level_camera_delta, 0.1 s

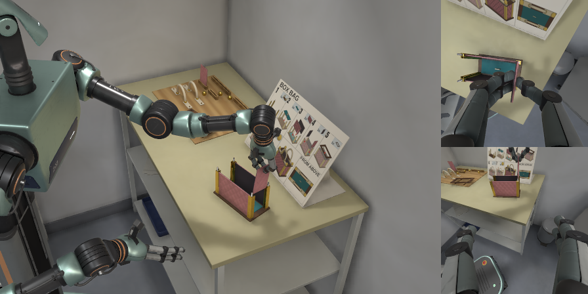R -156 1035 894, 56 50 66, 76 0 -65, 126, tips 0 -75 146, 12 74 147, -12 74 147. L 152 1043 1207, 8 97 23, 72 10 -69, 0, tips 0 9 146, 12 -7 147, -12 -8 146. Base. Camera 1251, 1 62 78, 100 -1 0

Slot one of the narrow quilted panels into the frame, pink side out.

R500500500 L501505501500500500501t500492497i500507497m500507497 B500500500
